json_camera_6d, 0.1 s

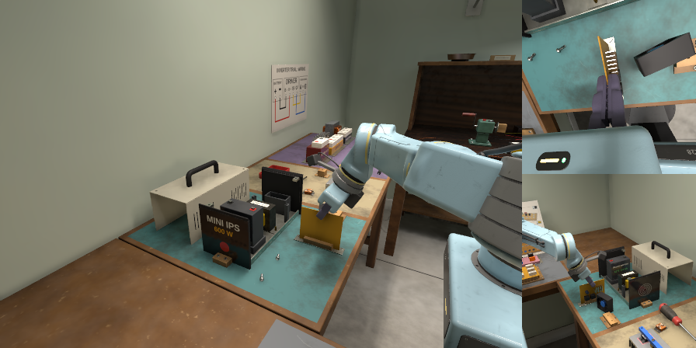R 142 90 649, -43 76 50, 51 -25 82, 0. Camera 1209, -1 -93 -37
{"arm": {"position": [0.142, 0.090, 0.649], "rotation": [-0.746, -0.604, 0.281, 0.513, -0.252, 0.821], "gripper": 0.000}}

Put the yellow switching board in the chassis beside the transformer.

{"arm": {"position": [0.141, 0.066, 0.641], "rotation": [-0.747, -0.603, 0.278, 0.511, -0.254, 0.821], "gripper": 0.000}}
